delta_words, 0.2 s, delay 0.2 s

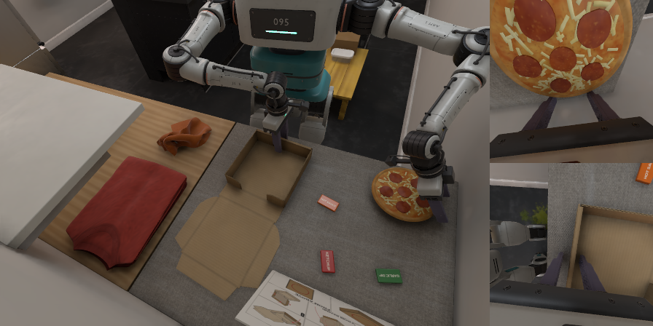R 49 748 611, 6 100 -4, -51 0 -86, 40. L 489 743 337, 49 84 -24, 44 0 90, 76. Base. Camera 770, -9 81 58, 99 11 0

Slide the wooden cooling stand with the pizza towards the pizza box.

R right 0 L left 36 down 1 away 16 tipaway 2 cw 1 tipleft 5 close 1 B500500500
